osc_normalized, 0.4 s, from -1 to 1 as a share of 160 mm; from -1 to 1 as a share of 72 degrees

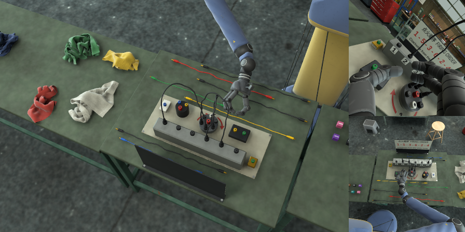R 692 -314 1026, 92 18 -35, 36 -72 59, 18, tips 0 -21 159, 15 19 160, -15 19 160. Base. Camera 1499 -18 2623, -36 -31 -88, -50 86 -9

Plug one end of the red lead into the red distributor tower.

[-0.292, 0.006, 0.004, -0.421, 0.062, 0.209, 0.77, 0.000, 0.000, 0.000, 0.000, 0.000, 0.000, 0.000, 0.000, 0.000, 0.000, 0.000, 0.000]
